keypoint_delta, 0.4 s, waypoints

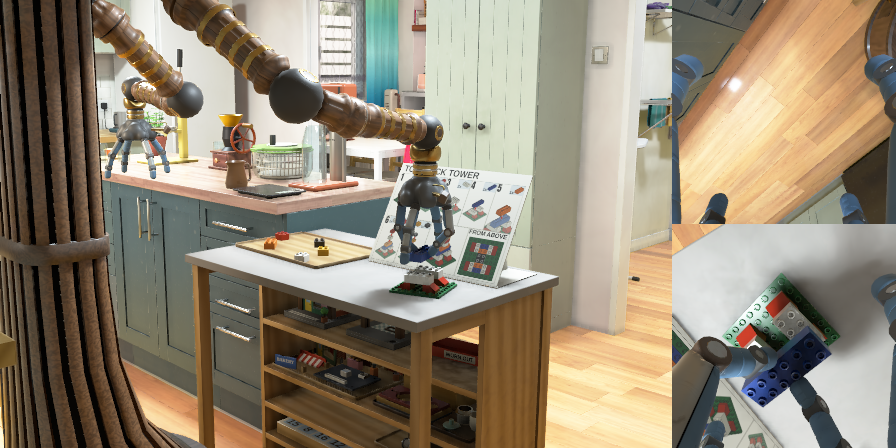R 209 427 1897, -1 100 0, -89 -1 46, 25, tips 0 -23 177, 115 0 177, 0 22 176, -116 0 177. L -684 341 2752, 0 100 0, 64 0 -77, 195, tips 0 110 179, 110 0 179, 0 -110 179, -110 0 179. Base. Camera 529, 0 19 98, 100 0 0

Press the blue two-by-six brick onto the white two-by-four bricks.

R502507497490500507516501493t500516491i500500500m501475485r500500500 L500500500 B500500500
